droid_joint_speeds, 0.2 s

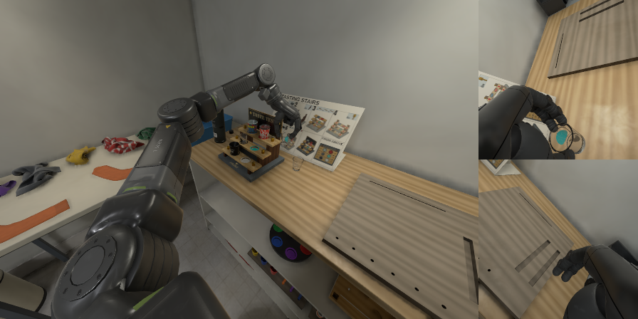R joints 122 82 -92 127 88 -73 33, 400 -300 234, 8 2 -100, 96 26 9, 61, tips 14 9 124, 24 85 126, 6 85 125, -10 40 66, -21 39 60. L joints 109 49 -95 57 122 -77 -49, 584 343 216, 0 0 -100, -55 83 0, 31, tips 15 -23 124, 24 -69 125, 6 -69 125, -10 -42 56, -22 -42 51. Torso joints 285. Base. Head 46 34. Camera 76 63 511, 55 59 -59, 72 -70 -3

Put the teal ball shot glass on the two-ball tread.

[0.00, 0.00, 0.00, 0.00, 0.00, 0.00, 0.00, 0.36, 0.000, 0.000, 0.000, 0.000, 0.000, 0.000, 0.000, 0.000, 0.000, 0.000, 0.000, 0.000, 0.000, 0.000, 0.000, 0.19, 0.34, -0.16, 0.63, -0.53, 0.55, 1.30, 0.83, 0.000, -0.010, -0.001, -0.001, 0.007, -0.002, 0.002, 0.009, -0.002, -0.001, -0.008, -0.002, 0.000, 0.000, 0.000, 0.000, 0.000, 0.000, 0.00, 0.00, 0.00]
